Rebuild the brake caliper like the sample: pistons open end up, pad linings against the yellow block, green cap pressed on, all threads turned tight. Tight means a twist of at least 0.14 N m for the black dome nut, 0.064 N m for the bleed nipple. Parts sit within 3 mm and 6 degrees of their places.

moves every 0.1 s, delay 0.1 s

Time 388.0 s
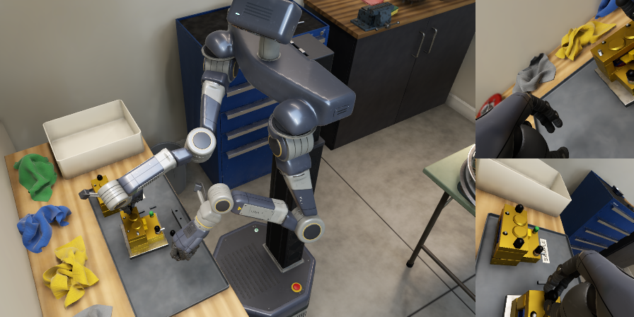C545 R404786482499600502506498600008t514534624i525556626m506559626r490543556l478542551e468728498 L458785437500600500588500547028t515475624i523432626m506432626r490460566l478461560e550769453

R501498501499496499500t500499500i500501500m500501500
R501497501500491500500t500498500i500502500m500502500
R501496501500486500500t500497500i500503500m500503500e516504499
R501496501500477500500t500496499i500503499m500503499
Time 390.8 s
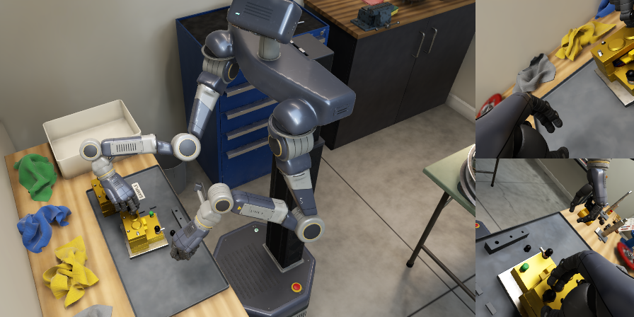C545 R404785483500600501577501436029t515525624i524569625m506568625r490540566l479539560e453744513 L457784438500600500588500547028t515475624i523432626m506432626r490460566l478461560e550769453

R502500500500490500500
hold
hold
hold
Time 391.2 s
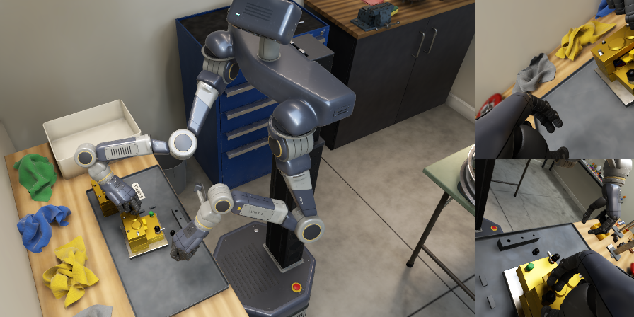C545 R405785482500600501586500450029t515525624i524569625m506568625r490540566l479539560e452737508 L458785437500600500588500547028t515475624i523432626m506432626r490460566l478461560e550770453

R500500501t500501500i500499500m500498500
R500500501500501500500t500504500i500495500m500495500
R500500501500502500500m500495500
R501500501500502500500t500504500i500495500m500495500
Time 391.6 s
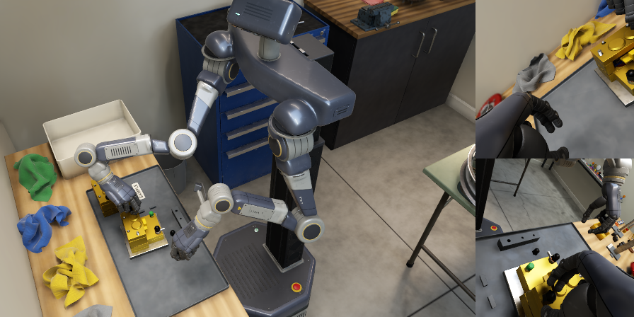C545 R405785482500600501586500449026t515526624i524567625m506566625r490540566l479539560e452737508 L458785437500600500588500547028t515475624i523432626m506432626r490460566l478461560e550770453

R501499501500503500500t500504500i500495500m500495500
R501499501500504500500i500495500m500495500
R501500502500508500500t500504500i500495500m500495500
R501500502500513500500t500501500i500495500m500494500
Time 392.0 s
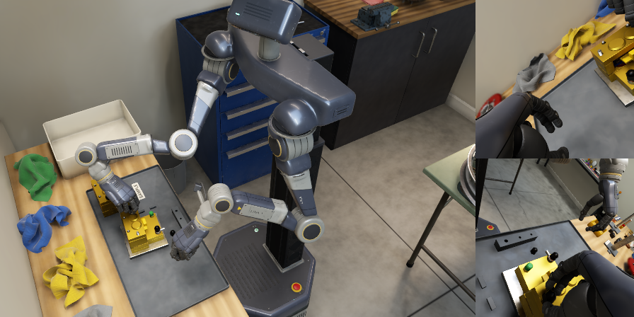C545 R405785482500600501584500445015t515531624i524561625m506560626r490540566l479539560e453737508 L457785438500600500588500547028t515475624i523432626m506432626r490460566l478461560e550770453

R500499501500521501500i499499500m500499500
R500499501500530501500t501507498i499497499m500497498r500500499l500500499e520503493
R500500502499541501500t502514495i498495497m499495496r500500497l500500497
R501500501500550501500t503518494i498492497m499493496e539504490
